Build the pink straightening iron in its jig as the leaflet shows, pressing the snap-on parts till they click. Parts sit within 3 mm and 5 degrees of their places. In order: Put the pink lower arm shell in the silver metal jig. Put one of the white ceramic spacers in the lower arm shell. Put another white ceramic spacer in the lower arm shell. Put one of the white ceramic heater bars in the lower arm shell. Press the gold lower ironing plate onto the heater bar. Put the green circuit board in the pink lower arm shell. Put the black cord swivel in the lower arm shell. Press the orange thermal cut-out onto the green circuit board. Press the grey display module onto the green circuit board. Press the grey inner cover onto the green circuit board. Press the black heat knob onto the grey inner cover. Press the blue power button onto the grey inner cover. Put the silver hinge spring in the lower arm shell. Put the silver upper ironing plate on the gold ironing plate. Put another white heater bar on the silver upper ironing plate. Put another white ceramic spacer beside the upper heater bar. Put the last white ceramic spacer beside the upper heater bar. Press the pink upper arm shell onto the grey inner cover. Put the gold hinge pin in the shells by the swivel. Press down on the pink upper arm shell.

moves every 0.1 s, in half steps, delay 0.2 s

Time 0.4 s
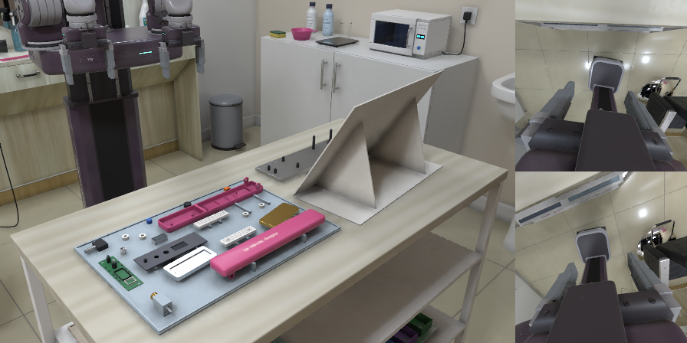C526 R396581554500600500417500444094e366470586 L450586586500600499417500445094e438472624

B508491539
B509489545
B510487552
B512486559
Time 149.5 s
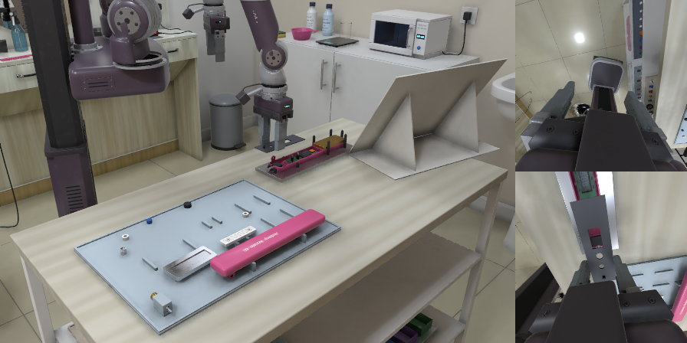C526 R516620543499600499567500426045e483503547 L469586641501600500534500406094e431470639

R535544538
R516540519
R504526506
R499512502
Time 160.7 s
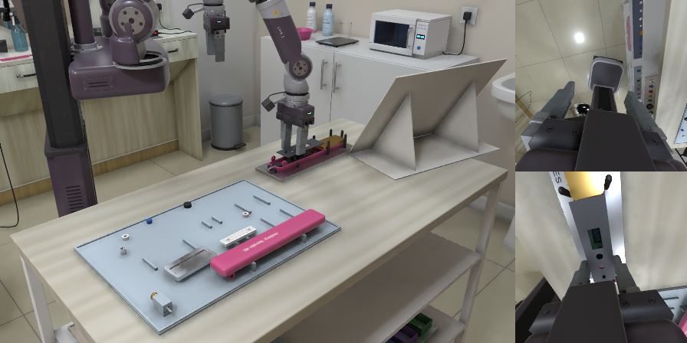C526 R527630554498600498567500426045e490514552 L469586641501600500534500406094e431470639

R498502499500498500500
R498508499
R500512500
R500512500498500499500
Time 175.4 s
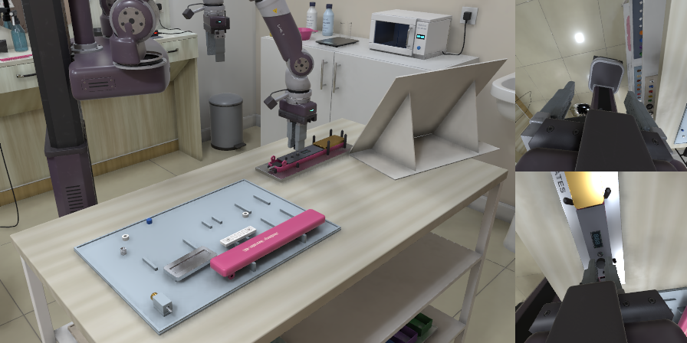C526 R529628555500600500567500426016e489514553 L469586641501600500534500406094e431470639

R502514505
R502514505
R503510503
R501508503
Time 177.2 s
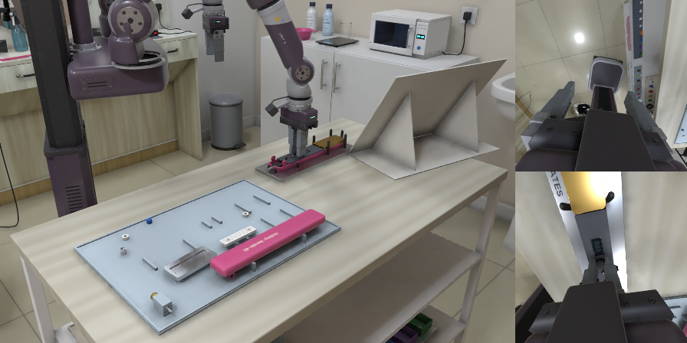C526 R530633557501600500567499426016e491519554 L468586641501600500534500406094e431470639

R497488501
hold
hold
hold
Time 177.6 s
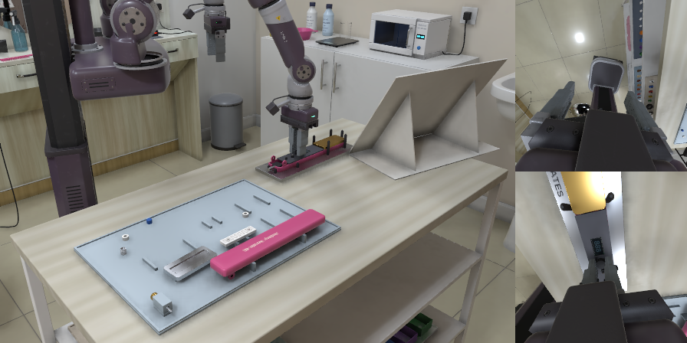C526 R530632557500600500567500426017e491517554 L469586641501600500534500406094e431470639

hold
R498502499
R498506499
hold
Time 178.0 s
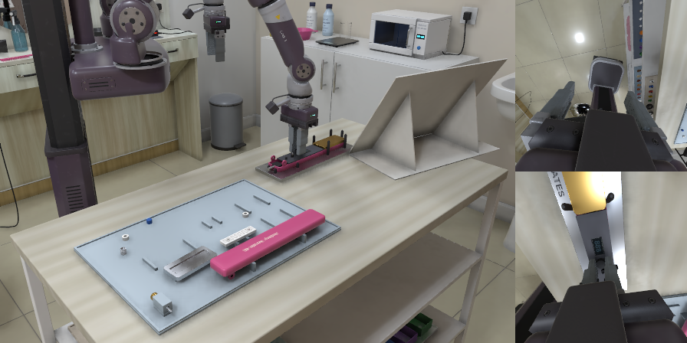C526 R530632557500600500567500426016e491518554 L469586641501600500534500406094e431470639

R497504501
hold
hold
hold
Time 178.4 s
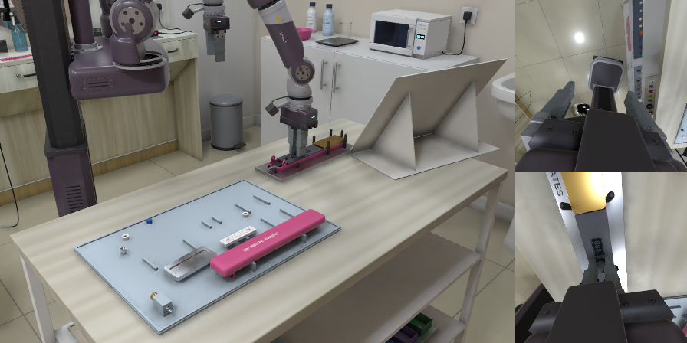C526 R530633557500600500567500426016e491518554 L469586641501600500534500406094e431470639

R497500501500500500510
R497500501500500500507
hold
hold
R498498499
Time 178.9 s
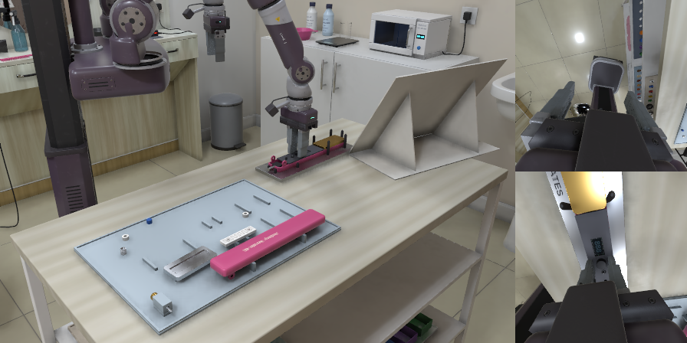C526 R530633557500600500567500426023e491518554 L469587641501600500534500406094e431470639

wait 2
R500486500e492496499
R498470499
R488448491
R476434478
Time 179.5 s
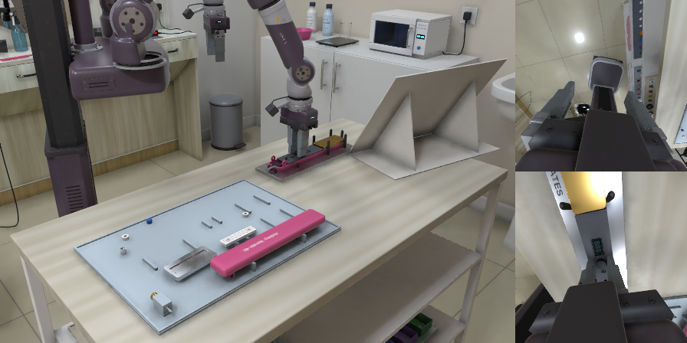C526 R530632557500600500567500426023e489517553 L469587641501600500534500406094e430471639

R455450455
R436476438
R425494425
R423498425
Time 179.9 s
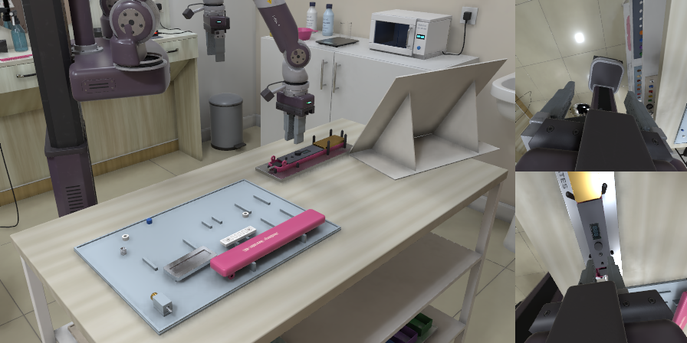C526 R524621550501600500567499426023e482506548 L469586641501600500534500406094e430471639

R422498424
R422498424499498502500
R422500424
R423500425
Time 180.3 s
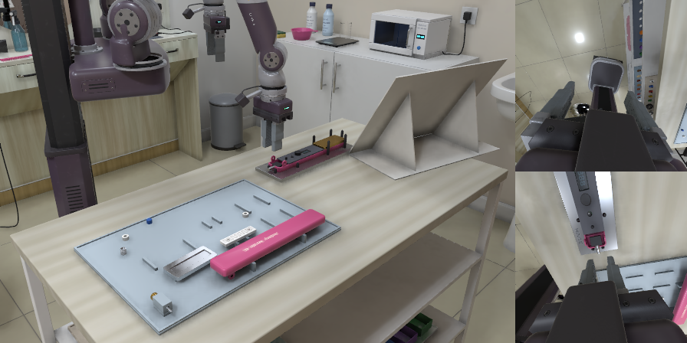C526 R510621535501600500567500426023e477502541 L469586641501600500534500406094e430471639

R423498425
R423498425
R421498426
R421500426e452498457 Le502500501
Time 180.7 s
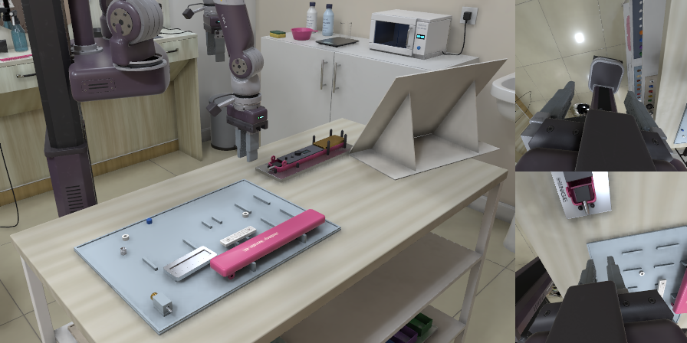C526 R492621517501600501568500427023e467499527 L469586641501600500534500406094e430471639

R419500430
R419498431
R415498435
R413500436499500502497
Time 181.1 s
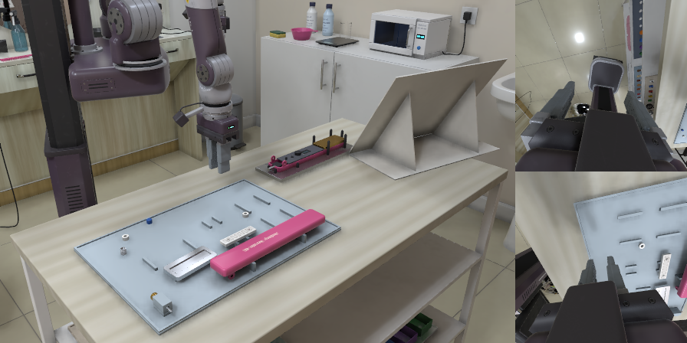C526 R476621501501600501568500427023e456499518 L469586641501600500534500406094e431471639

R412500438
R412500439
R413508442497500501500
R418518446
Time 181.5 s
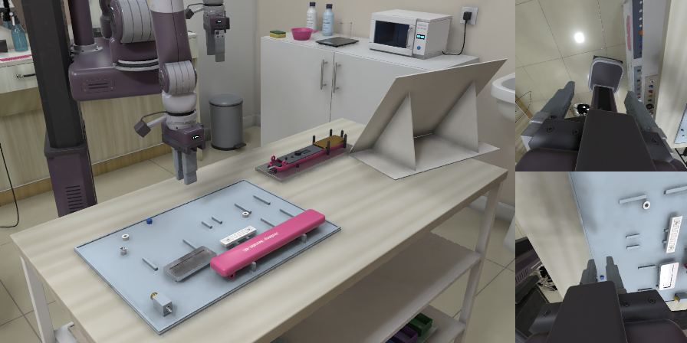C526 R460621489501600501568500427020e448499511 L469586641501600500534500406094e431471639

R439534463
R465544479
R484540492
R494526500
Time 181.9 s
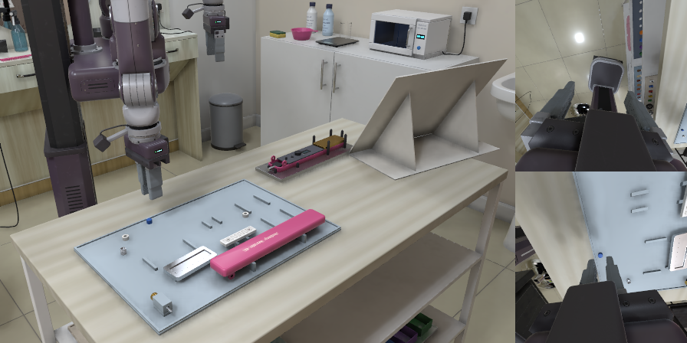C526 R444625477501600501568500427020e438503503 L469586641501600500534500406094e431471639

R497512501
hold
hold
hold
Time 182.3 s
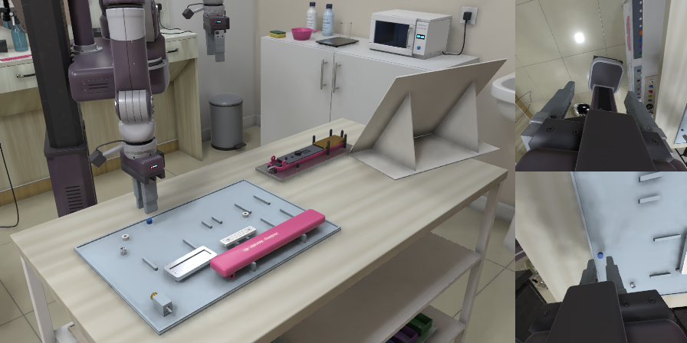C526 R442631476500600500568500427020e437509499 L469586641501600500534500406094e430471639

hold
R497510501
R497522501
R497528503
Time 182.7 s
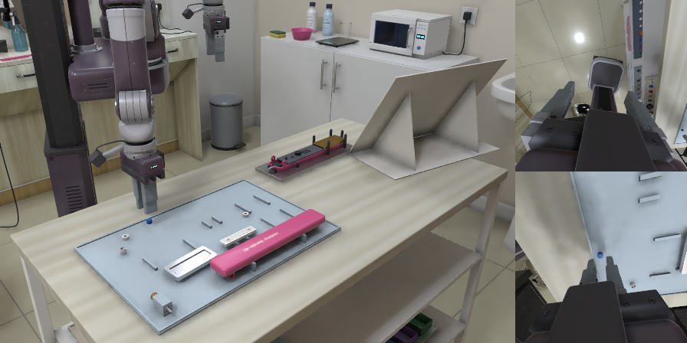C526 R442632476500600500568500427020e438509499 L469586641501600500534500406094e431471639

R497528503497500501500e501528496 Le502500501
R497522503
R497512501
R497506501
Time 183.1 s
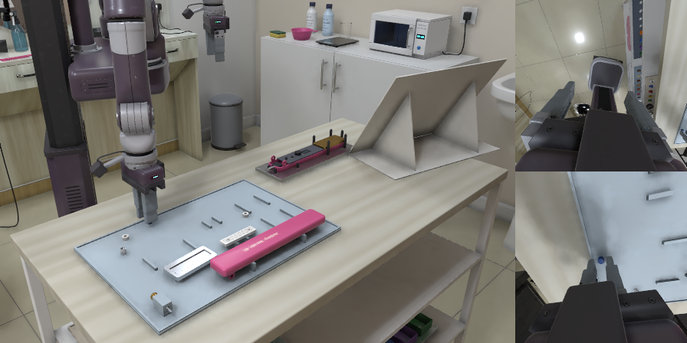C526 R441638476500600500568500427020e438515497 L469586641501600500534500406094e431470639

hold
hold
hold
R499496502500500500479
hold
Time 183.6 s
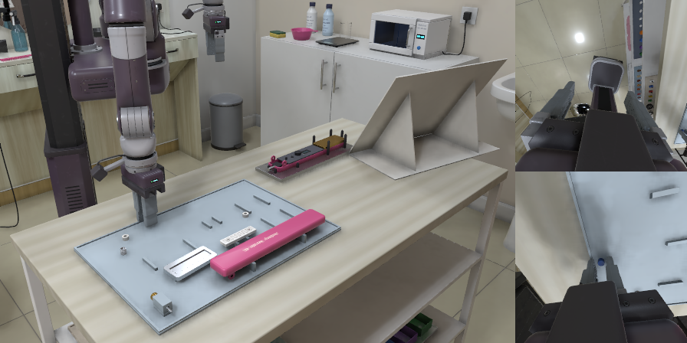C526 R441639476500600499568500427020e438516497 L469586641501600500534500406094e431470639

R499498502
hold
hold
hold
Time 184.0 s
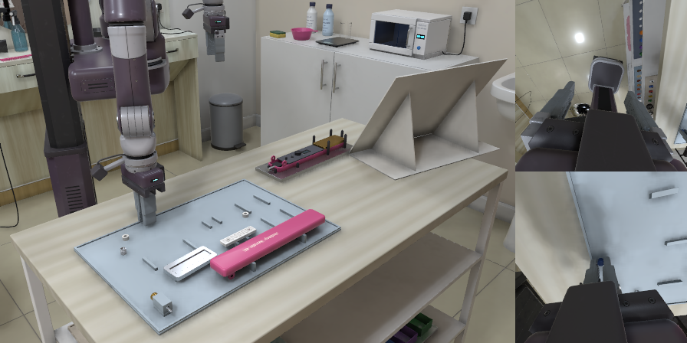C526 R441639476500600499568500427011e438515497 L469586641501600500534500406094e431470639

R499484502
R499466502
R501438503
R506418507
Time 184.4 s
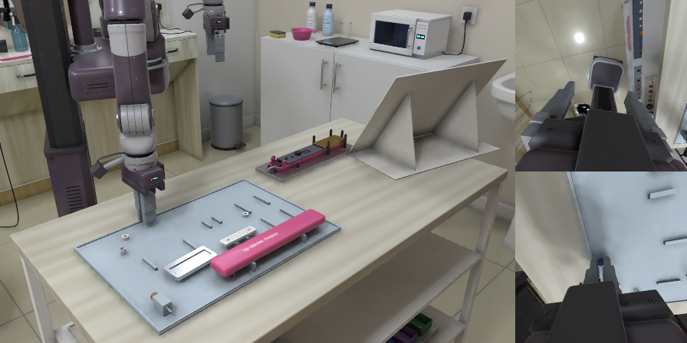C526 R441637476500600499568500427011e438514497 L469586641501600500534500406094e431470639

R531426524
R563448543
R582474556
R590492563
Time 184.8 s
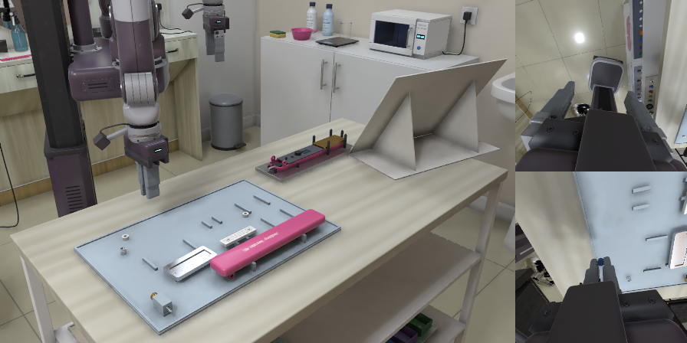C526 R448621481499600498568499427011e441500507 L468586641501600500534500406094e431470639

R591500566
R589500569
R588500573
R585500576
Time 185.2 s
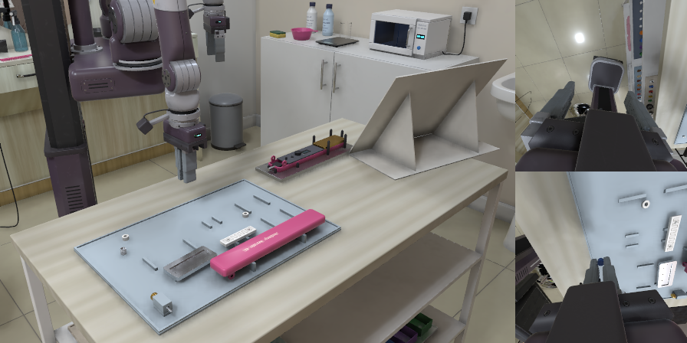C526 R465620492499600498568500427011e450498513 L469586641501600500534500406094e431470639

R582500577
R580498579e541506549 Le502500501
R578498582e541508551
R578500584e539510551 Le502500501
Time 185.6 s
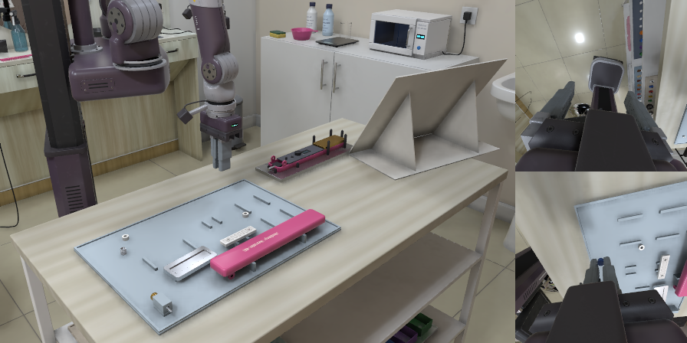C526 R486620510499600498568499427011e464499526 L469586641501600500534500406094e431470639

R576500584503502499500
R576500584
R576500582
R576500582
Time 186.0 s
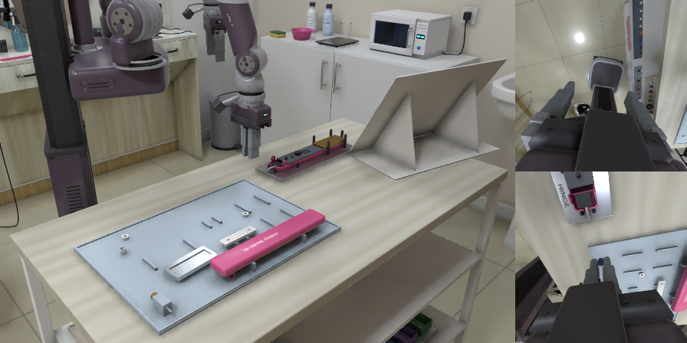C526 R502620528499600498567499426011e472501537 L469586641501600500534500406094e431470639

R578500584
R575504581
R559518565
R540532547
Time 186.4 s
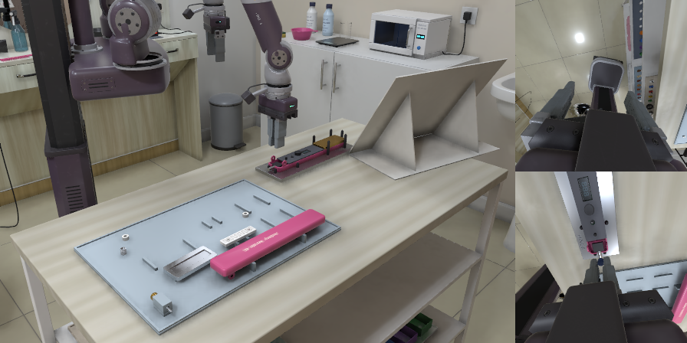C526 R519621545499600499567500426011e481506547 L469587641501600500534500406094e431470639

R521534525
R507526509
hold
R497502501
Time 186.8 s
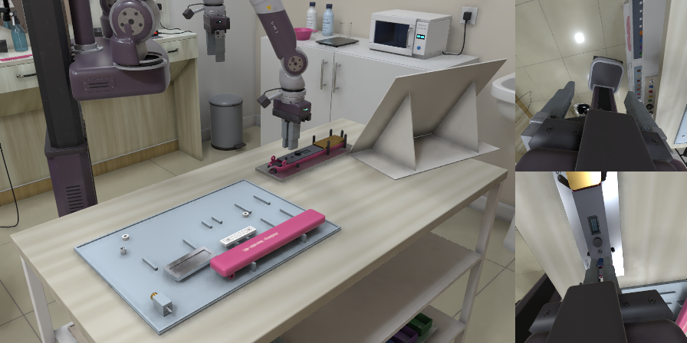C526 R525627551499600500567500426011e486512550 L469587641501600500534500406094e431470639

hold
hold
hold
hold
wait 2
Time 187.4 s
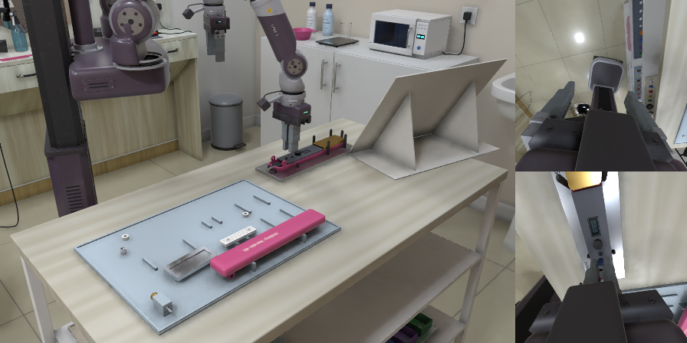C526 R525628551500600500567500426011e486513550 L469586641501600500534500406094e431470639

hold
R499504502
R501512503
R503514503
R503512503
R502510505
R500508504501500498500
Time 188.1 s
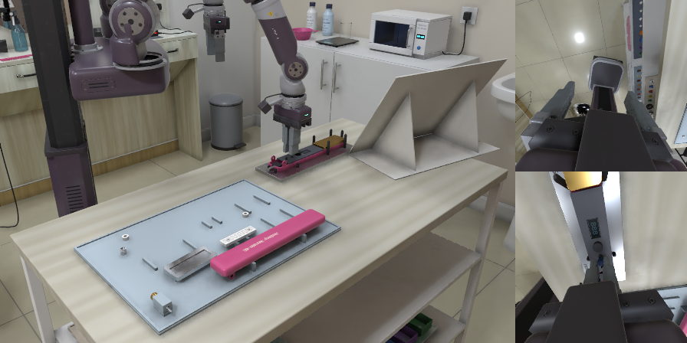C526 R525631552499600500567500426011e488515551 L469586641501600500534500406094e431470639

R497508501
R496512499
hold
hold
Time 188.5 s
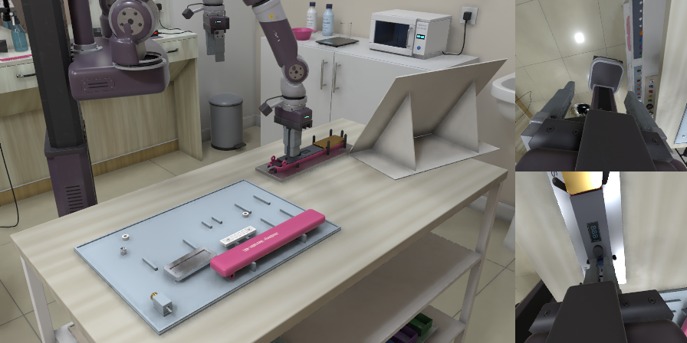C526 R526631552501600500568500426011e488516551 L468586641501600500534500406094e431470639

hold
R496504500
R496496500
R492486497
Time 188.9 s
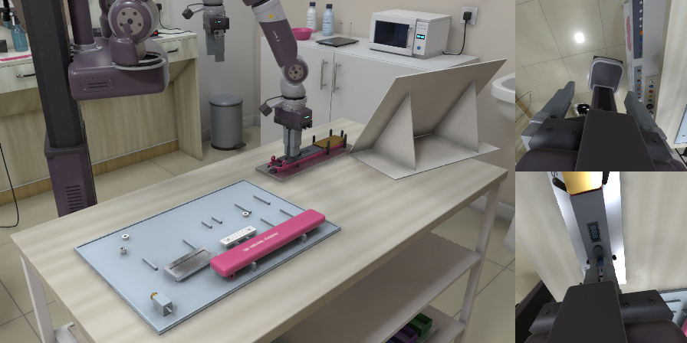C526 R526631552501600500568500426011e488516551 L469587641501600500534500406094e431470639

R489478494
R491480495
R492488497
hold
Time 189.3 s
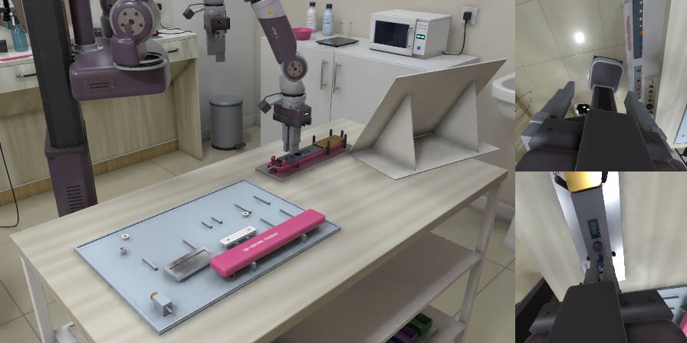C526 R525629552500600500567500426011e487514550 L469586641501600500534500406094e431470639

hold
hold
hold
hold
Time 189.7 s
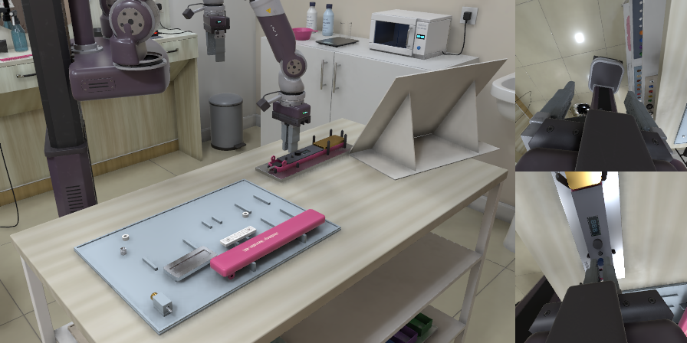C526 R525628551500600500567500426011e486513550 L469586641501600500534500406094e431470639

hold
R498498499
R496498499
hold
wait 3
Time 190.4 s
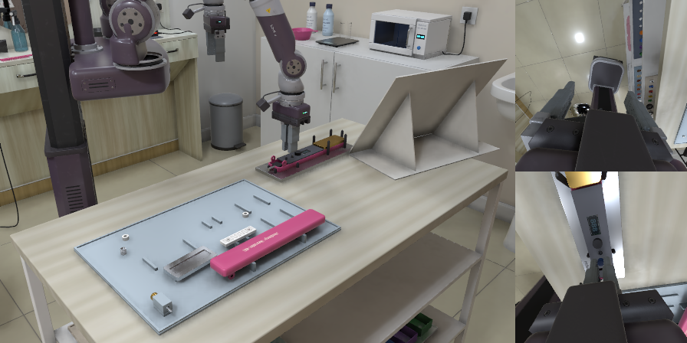C526 R524628551500600500567500426011e486513550 L469586641501600500534500406094e431470639

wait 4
R501504503
R502510505
R504514506
R502512505
R501510503
R501508503
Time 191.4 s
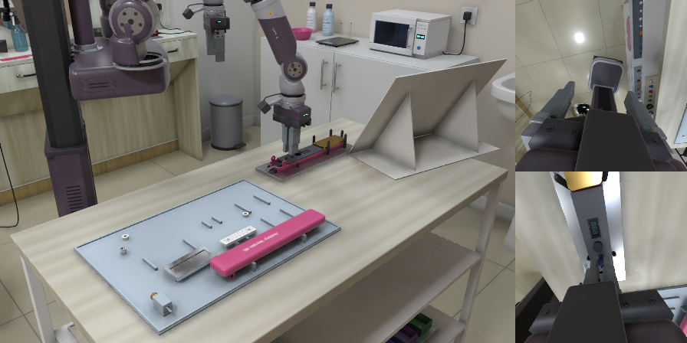C526 R525631552500600500568500426011e488515551 L469586641501600500534500406094e431470639

R499508502
R496506499
R496504499
hold
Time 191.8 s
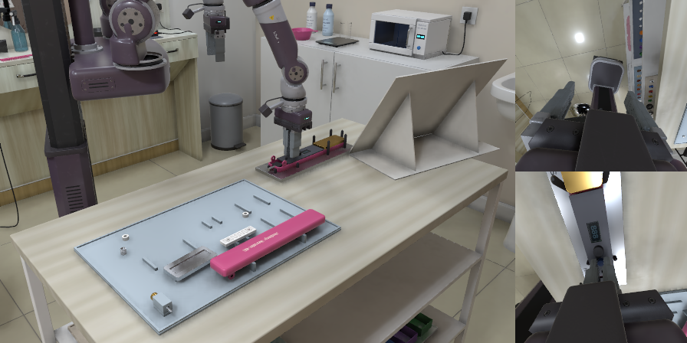C526 R526632552500600500567500426011e488517551 L469586641501600500534500406094e431470639

hold
hold
R498506499
R498510499
R498512499
